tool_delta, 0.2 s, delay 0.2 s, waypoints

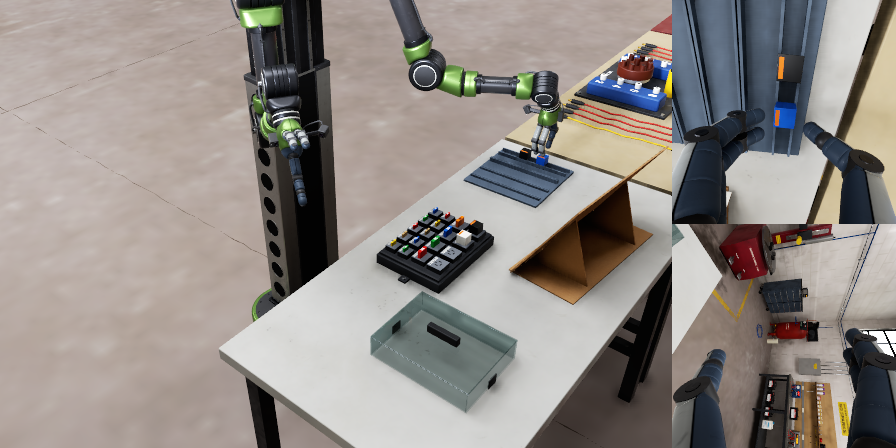R -100 707 1165, 22 17 -96, 4 -99 -17, 126, tips 0 -75 146, 12 74 147, -12 74 147. L 612 1070 1861, -3 100 -3, 66 4 75, 42, tips 0 30 145, 12 -29 146, -12 -29 146. Base. Camera 1966, -2 58 81, 100 4 0

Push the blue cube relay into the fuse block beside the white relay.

R500500500t500500500i500500500m500500500 L499501526500500500499t500500500i500501501m500500500 B499501500
